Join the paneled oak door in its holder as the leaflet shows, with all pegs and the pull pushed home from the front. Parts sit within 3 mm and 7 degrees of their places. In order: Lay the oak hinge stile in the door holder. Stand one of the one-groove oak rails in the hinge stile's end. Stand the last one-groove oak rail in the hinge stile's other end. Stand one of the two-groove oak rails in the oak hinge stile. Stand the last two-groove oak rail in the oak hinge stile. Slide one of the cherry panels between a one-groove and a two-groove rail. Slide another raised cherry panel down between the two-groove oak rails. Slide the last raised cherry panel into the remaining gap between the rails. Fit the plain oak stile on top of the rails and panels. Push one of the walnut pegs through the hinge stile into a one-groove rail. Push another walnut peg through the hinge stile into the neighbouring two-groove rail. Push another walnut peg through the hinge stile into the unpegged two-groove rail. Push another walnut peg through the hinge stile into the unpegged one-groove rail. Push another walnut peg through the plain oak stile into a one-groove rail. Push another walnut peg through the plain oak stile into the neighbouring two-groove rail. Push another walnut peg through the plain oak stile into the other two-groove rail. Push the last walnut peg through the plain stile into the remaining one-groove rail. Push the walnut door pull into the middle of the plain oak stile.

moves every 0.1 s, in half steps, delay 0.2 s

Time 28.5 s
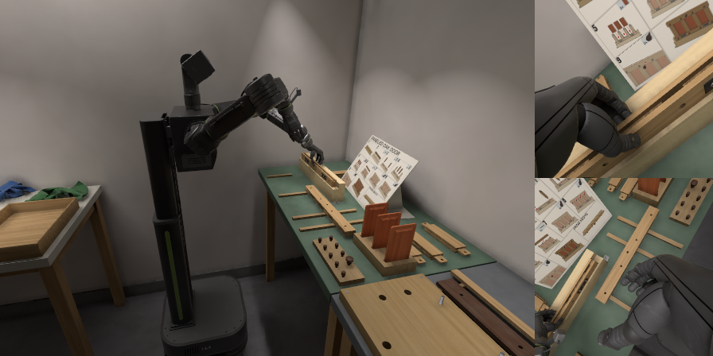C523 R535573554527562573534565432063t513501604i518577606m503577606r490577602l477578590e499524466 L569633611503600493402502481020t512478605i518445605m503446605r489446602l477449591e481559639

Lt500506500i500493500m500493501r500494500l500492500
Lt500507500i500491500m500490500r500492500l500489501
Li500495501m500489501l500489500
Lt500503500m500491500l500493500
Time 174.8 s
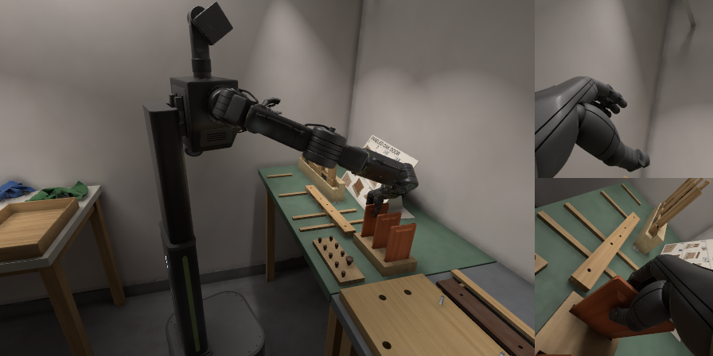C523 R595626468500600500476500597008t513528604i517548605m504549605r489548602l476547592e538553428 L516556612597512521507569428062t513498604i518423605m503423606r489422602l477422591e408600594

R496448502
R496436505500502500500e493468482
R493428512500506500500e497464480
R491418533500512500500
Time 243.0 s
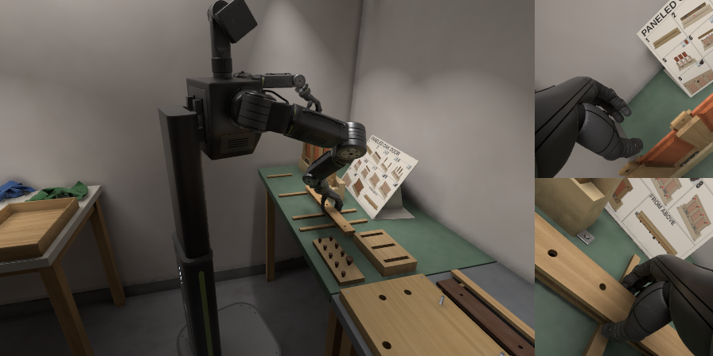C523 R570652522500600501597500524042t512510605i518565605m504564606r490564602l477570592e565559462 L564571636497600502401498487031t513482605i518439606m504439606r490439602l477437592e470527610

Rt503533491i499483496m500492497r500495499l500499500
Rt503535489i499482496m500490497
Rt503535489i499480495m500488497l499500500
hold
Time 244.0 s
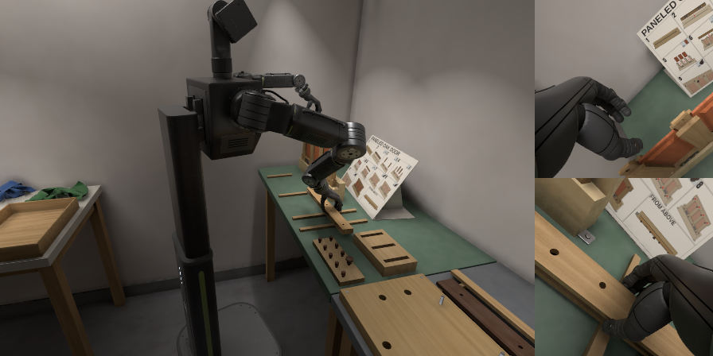C523 R570652522500600500597499524038t514513604i517563605m503563605r490563602l476570592e565559462 L564571636497600502401498487031t513482605i518439606m504439606r490439602l477437592e470527610

R494438501500494500500t500535489r500495499l501500500e514458491 L436518422476482519500
R487428508500484497500e514450498 L425522410470480523500
R479426514498474493500e512448504 L420524403467478525500
R470428523496464492500e509448512 L418526402464478525500
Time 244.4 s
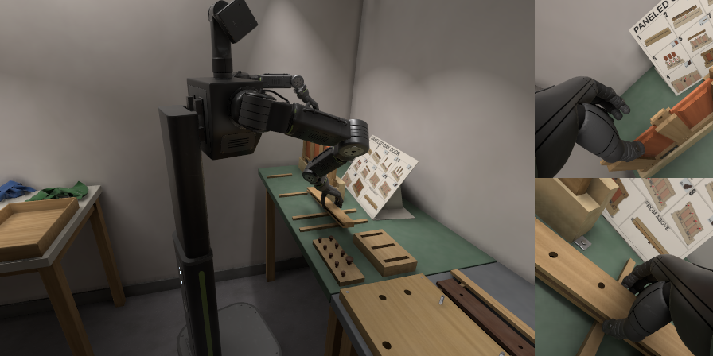C523 R569646522500600500597500525038t514513604i517563605m503563605r490563602l477570592e567553460 L556574627490599491403488480040t513487605i518435606m504434606r489434602l477433592e463526612

R464430528496456489500e506448515 L417528401463476527500
R462432531494452488500e505446516 L417528401463476527500
R460432530494450488500t494533488i501477493r500497500e504446515 L417528404465478527500
R461434529493450490500t491533488i501476493e500442520 L419528405465478527500
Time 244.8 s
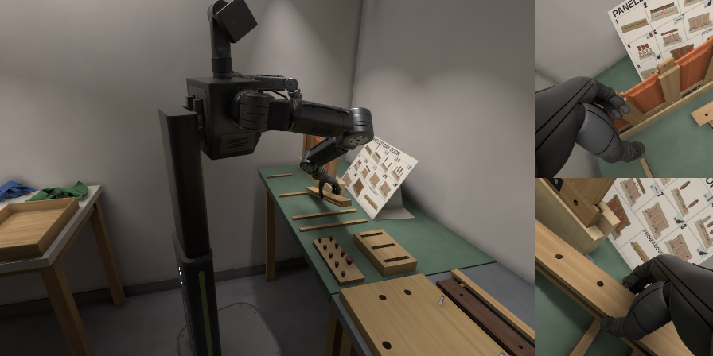C523 R565634526506600499590495544037t519514605i516565606m503562605r490560602l477570592e569544462 L543578610479593471409471472040t513487605i518435606m504434606r489434602l477432592e454527614

R463436527493450490500 L420526406467478525500
R464436528494452488500i500479495r500495499 L426528405465478527500
R463436530494452488500e500456507 L434530408465478527500e480512500
R463434530496452489500e501464496 L460530423463478527500
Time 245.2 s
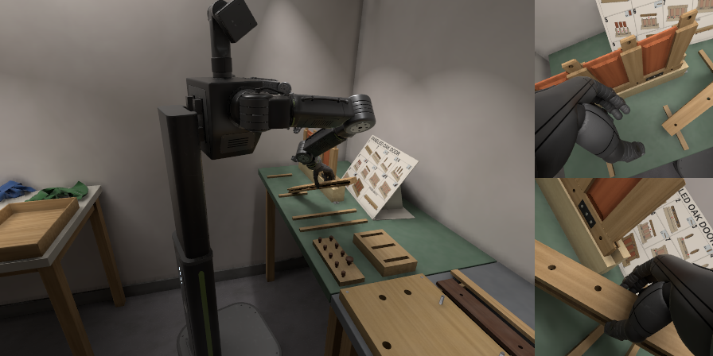C523 R559623531514599497574492567038t510513604i517563605m503563605r489563602l477570592e569535465 L530583595472583451418453468040t513487605i518435606m504434606r489434602l477432592e447529614

R463434530494450488500t503535489e500460497 L488528439464478525500
R463432530494450488500e494446508 L513530452464476525500
R463432530494450488500e490438513 L528530459465476527500
R463432530496452489500t505535489e486434515 L532532464465476527500
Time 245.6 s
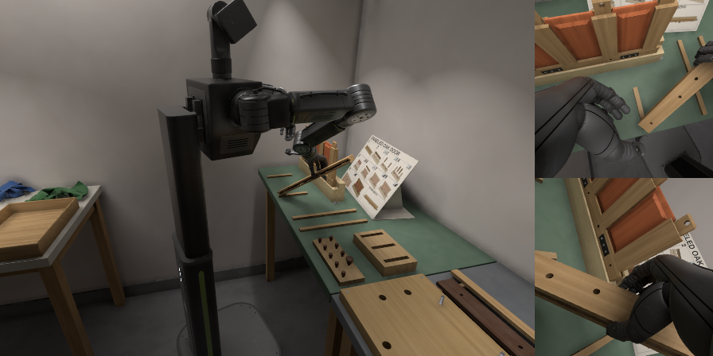C523 R554613537521598499552490585038t509513604i517563606m503563605r489563602l477570592e568528466 L524587582469566432430436469040t513487605i518435606m504434606r489434602l477432592e448530614

R463434527496452489500 L533530465467478525500
R466444522496460489500 L533530465468478523500
R474456515496468492500 L532530464469478522500
R484472508 L533530462468476523500
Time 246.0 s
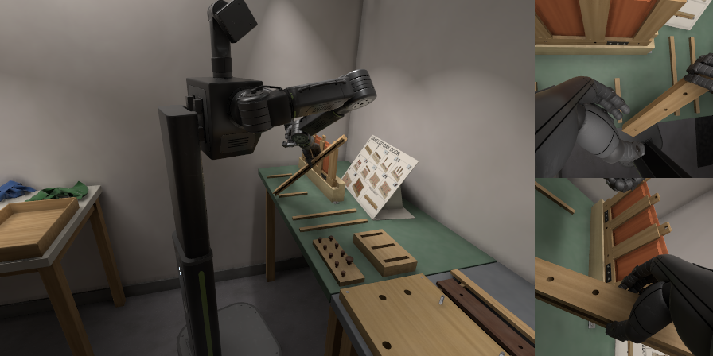C523 R548602542528596503526490596038t510513604i518563606m503563605r489563602l477570592e566517468 L530592576470546417444421476040t513487605i518435606m504434606r489434602l477432592e457534614

L533532462467476525500
Rt505535489r500495499 L533532462467476525500
L531530461470478523500
L523524455476482519500
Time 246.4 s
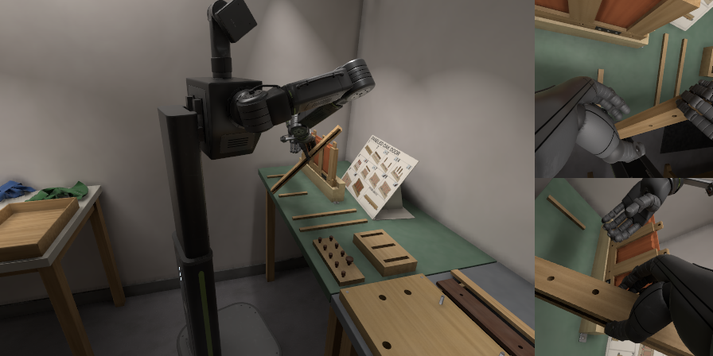C523 R546598544530595504515491598038t510513604i518563606m503563605r489563602l477570592e565514469 L536597570477526406459410486040t513487605i518435606m504434606r489434602l477432592e465540612

L514518448482486514500
L504512451488492509500
L498506459
L495502474
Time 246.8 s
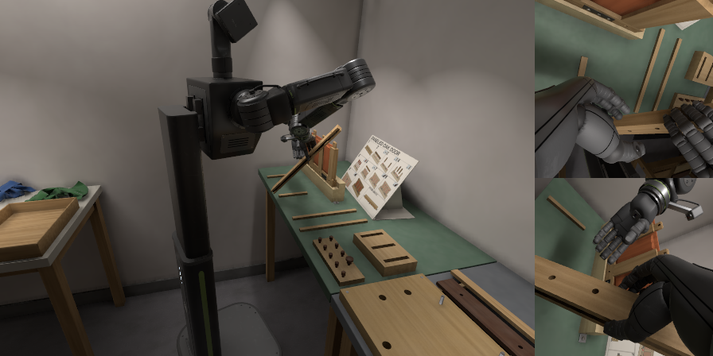C523 R546598544530595504515491598038t512513604i518563606m503563605r489562602l477570592e565514469 L540600563484510402470405495040t513487605i518435606m504434606r489434602l477432592e469545610

hold
L498500493
hold
hold
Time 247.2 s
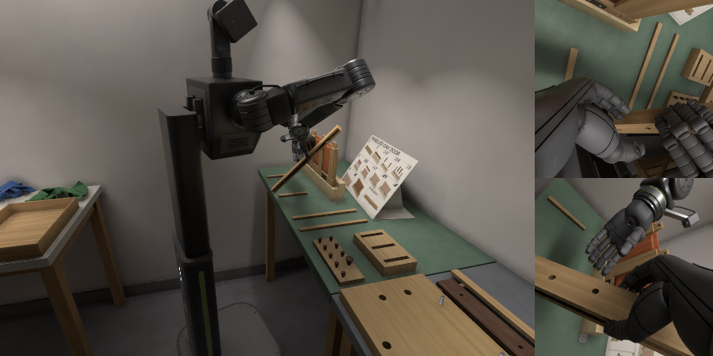C523 R546598544530595504515491598038t512513604i518563606m503563605r489562602l477570592e565514469 L540601559485509402471404496040t513487605i518435606m504434606r489434602l477432592e469546610

hold
hold
hold
L500498497
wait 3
L501500496499500494500
L502502494498502486500
L504506491495506476500
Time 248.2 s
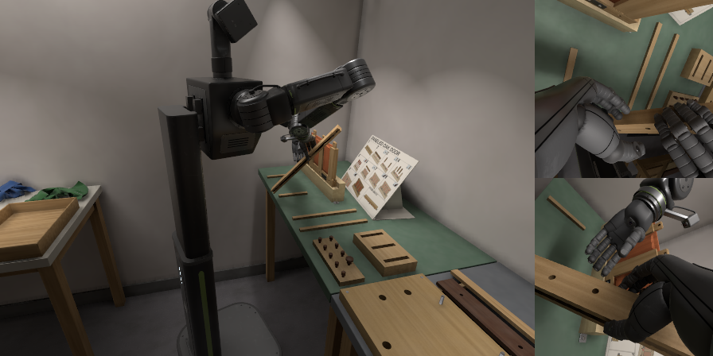C523 R546598544530595504515491598038t512513604i518563606m503563605r489562602l477570592e565514469 L540601559485509402470405496040t513487605i518435606m504434606r489434602l477432592e469546609

L507508488494508468500
L508510486491508461500
L506510485491508458500
L506512485491508458500
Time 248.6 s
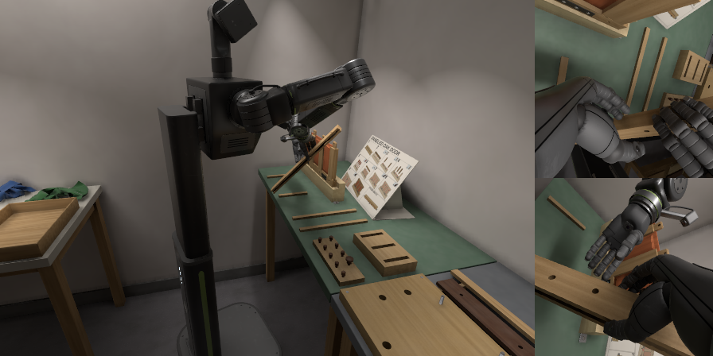C523 R546598544530595504515491598038t512513604i518563606m503563605r489562602l477570592e565514469 L541602558482508402455410501040t513487605i518435606m504434606r489434602l477432592e468549609

L506512485491510461500e499532492
L508510486491510461500
L508510483491510461500
L505508476492508467500e498542486
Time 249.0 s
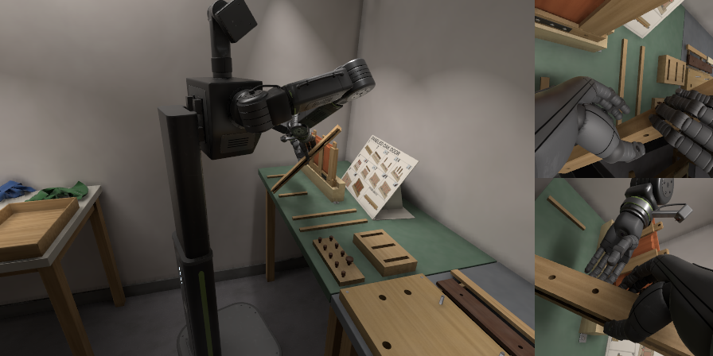C523 R546598544530595504515491598038t512513604i518563606m503563605r489562602l477570592e565514469 L542604556479507403436423508040t513487605i518435606m504434606r489434602l477432592e467555608

Rt505535489i499479494 L500508470493504475500e494538488
L493506462
L489504457
L489500462500500497500
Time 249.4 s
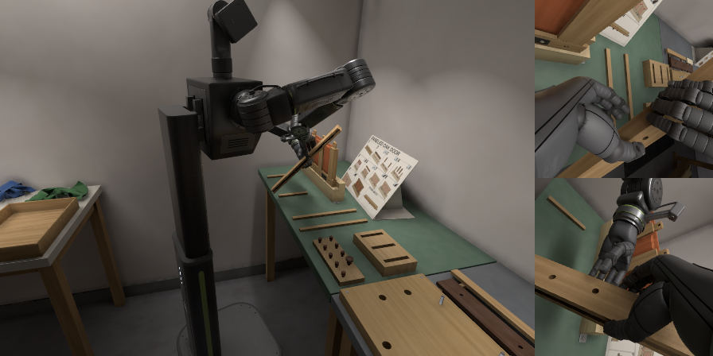C523 R546598544530595504515491598038t513513604i517563606m503562605r489561602l477570592e565514469 L543606552476507403426435513040t513487605i518435606m504434606r489434602l477432592e466561606

Rt501535489 L491500468
hold
hold
hold
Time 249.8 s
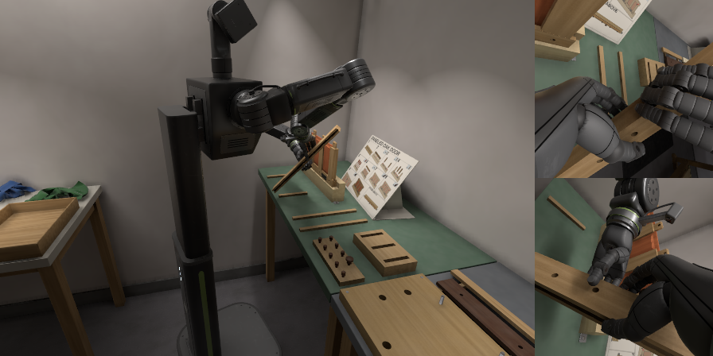C523 R546598544530595504515491598038t514513604i516563606m503562605r489561602l477570592e565514469 L541606547476507403425435514040t513487605i518435606m504434606r489434602l477432592e465562606

Lt500495500i500505500m500503500r500503500l500504500
Rt500535489 Lt500493500i500507500m500506500r500505500l500506500
Li500507500
Lt500495500i500508500m500506500r500505500l500506500
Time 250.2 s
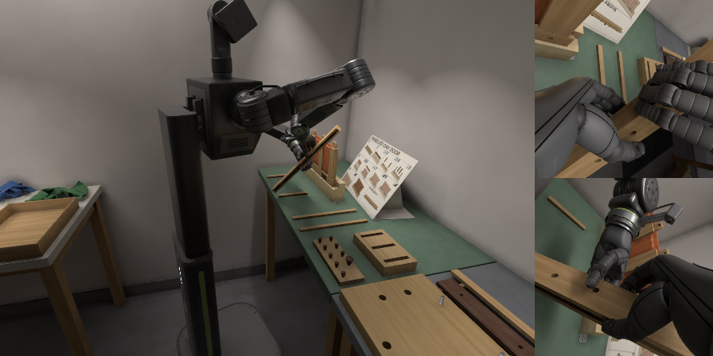C523 R546598544530595504515491598038t514513604i516563606m503562605r489561602l477570592e565514469 L541606547476507403425435514034t513484605i518439606m504437606r489436602l477436592e465562606

Lt500495500i500508500m500506500r500505500l500506500
Li500508499m500506500
Lt500495500i500503499m500506500r500504500l500505500
Rt500535489i501479494 Lt500500499m500506500r500504500l500505500
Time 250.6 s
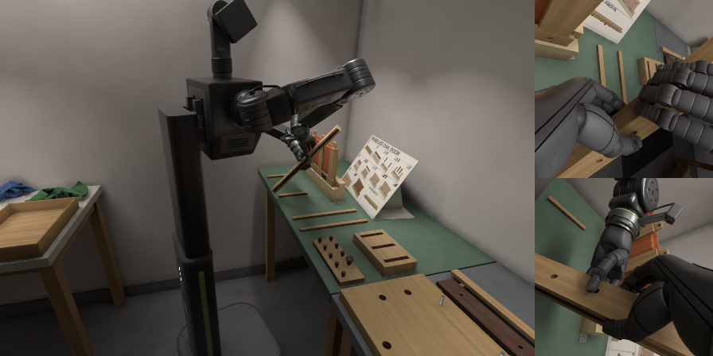C523 R546598544530595504515491598038t513513604i516563606m503562605r489561602l477570592e565514469 L541606547476507403425435514021t513478605i518446606m504444606r490442602l476443592e465562606

Lt500499499i500503499m500501499r500505500l500506500
Lt501489497i499509498m500503498r500509500l500506500
Lt502478493i499513496m500504497
Lt503471489i499516494m500507497r500505499l501502500
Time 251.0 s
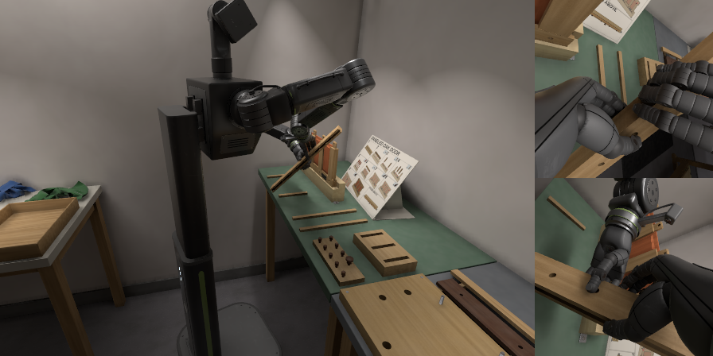C523 R546598544530595504515491598038t512513604i518563606m503563605r489562602l477570592e565514469 L541606547476507403425435514019t513479604i518447606m504447605r489448602l476449592e465562606

Lm500506498r501504498l501502500
Lt502473489m500505498r501505498
hold
Lt499476491m500506498l501503499
